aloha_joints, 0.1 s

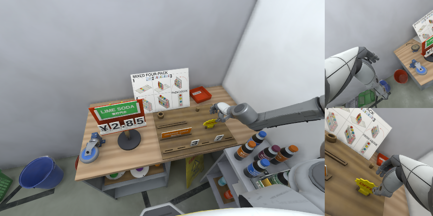R joints 55 82 -110 102 -25 -27 131, 563 -442 957, 14 0 -99, 99 1 14, 43, tips 14 21 134, 25 81 135, 6 81 136, -11 81 131. L joints -4 83 50 126 92 -100 30, 418 529 1415, 0 0 -100, -100 0 0, 104, tips 9 10 133, 25 -112 135, 7 -113 135, -11 -113 131. Torso joints 910. Base. Head -12 48. Camera 131 -16 1607, 65 -14 -75, -21 -98 0
[-0.075, 1.448, 0.880, 2.192, 1.600, -1.746, 0.520, 1.00, 0.009, 0.010, 0.133, 0.025, -0.112, 0.135, 0.007, -0.113, 0.135, -0.011, -0.113, 0.131, 0.953, 1.425, -1.911, 1.775, -0.435, -0.476, 2.283, 0.42, 0.014, 0.021, 0.134, 0.025, 0.081, 0.135, 0.006, 0.081, 0.136, -0.011, 0.081, 0.131, 0.910, 0.000, 0.000, 0.000, -0.209, 0.839]

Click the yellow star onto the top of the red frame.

[-0.075, 1.449, 0.879, 2.192, 1.600, -1.745, 0.520, 1.00, 0.009, 0.010, 0.133, 0.025, -0.112, 0.135, 0.007, -0.113, 0.135, -0.011, -0.113, 0.131, 0.936, 1.412, -1.900, 1.759, -0.447, -0.476, 2.293, 0.37, 0.015, 0.026, 0.134, 0.025, 0.078, 0.135, 0.006, 0.077, 0.136, -0.011, 0.078, 0.131, 0.910, 0.000, 0.000, 0.000, -0.209, 0.839]
